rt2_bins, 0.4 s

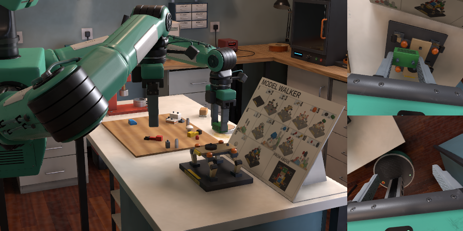R 398 -300 1110, 0 0 -100, -14 -99 0, 110. L 671 55 954, -2 0 -100, 23 -97 0, 47. Base. Camera 215 -1369 1425, 20 94 -28, 98 -21 -1

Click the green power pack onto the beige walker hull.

0 128 128 128 128 128 128 0 138 103 114 129 128 119 168 128 128 128
